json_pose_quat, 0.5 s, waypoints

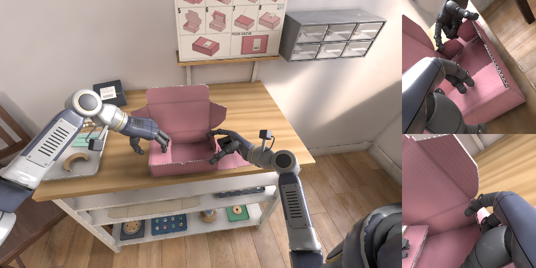R 514 -155 835, 23 93 -30, 96 -26 -7, 78, tips 20 -27 116, 26 92 125, 5 40 64, -10 38 58, -22 37 54. L 534 37 847, 8 -8 -99, 8 99 -7, 55, tips 15 -12 124, 24 -84 125, 6 -81 125, -10 -40 66, -22 -39 59. Base. Head -14 46. Camera 108 -19 1334, 67 -17 -72, -24 -97 0
{"right": {"position": [0.514, -0.155, 0.835], "rotation": [0.380, -0.653, -0.473, -0.454], "gripper": 0.078, "thumb": [0.020, -0.027, 0.116], "index": [0.026, 0.092, 0.125], "middle": [0.005, 0.040, 0.064], "ring": [-0.010, 0.038, 0.058], "little": [-0.022, 0.037, 0.054]}, "left": {"position": [0.534, 0.037, 0.847], "rotation": [0.041, 0.040, 0.998, -0.038], "gripper": 0.055, "thumb": [0.015, -0.012, 0.124], "index": [0.024, -0.084, 0.125], "middle": [0.006, -0.081, 0.125], "ring": [-0.010, -0.040, 0.066], "little": [-0.022, -0.039, 0.059]}, "base": [0.000, 0.000, 0.000], "head": [-0.244, 0.803]}

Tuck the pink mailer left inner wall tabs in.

{"right": {"position": [0.516, -0.153, 0.824], "rotation": [0.378, -0.653, -0.476, -0.452], "gripper": 0.063, "thumb": [0.004, -0.020, 0.118], "index": [0.022, 0.091, 0.125], "middle": [0.005, 0.040, 0.063]}, "left": {"position": [0.536, 0.036, 0.845], "rotation": [0.040, 0.040, 0.998, -0.037], "gripper": 0.047, "thumb": [0.015, -0.016, 0.124], "index": [0.024, -0.077, 0.125], "middle": [0.006, -0.076, 0.125], "little": [-0.021, -0.039, 0.059]}}
